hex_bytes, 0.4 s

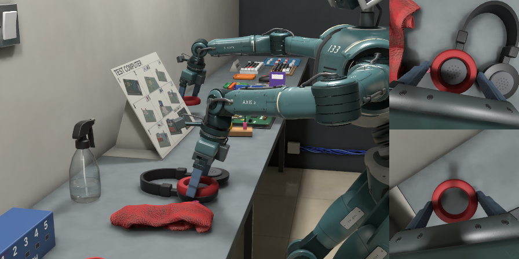R -32 442 2123, -24 96 15, 52 -1 86, 99. L 3 469 1263, -29 96 6, 24 1 97, 110. Base. Camera 510, 0 26 97, 100 1 0

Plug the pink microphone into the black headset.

80080080080080080045D8A19D658A7A58729035D1800800800
